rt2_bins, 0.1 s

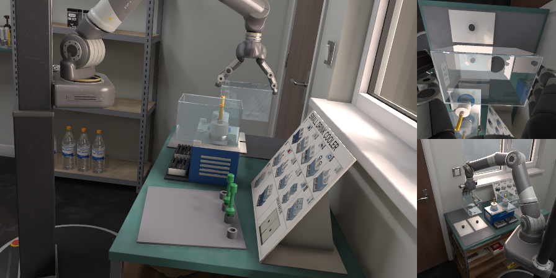R 649 -132 251, 1 0 -100, 91 -42 1, 152, tips 0 -108 166, 30 104 169, 0 104 169, -30 105 169. Base. Camera -69 -1449 507, 39 87 -31, 92 -37 11

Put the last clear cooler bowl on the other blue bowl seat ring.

0 114 119 142 128 128 128 0 128 128 128 128 128 128 128 128 128 128 128 128 128 128 128
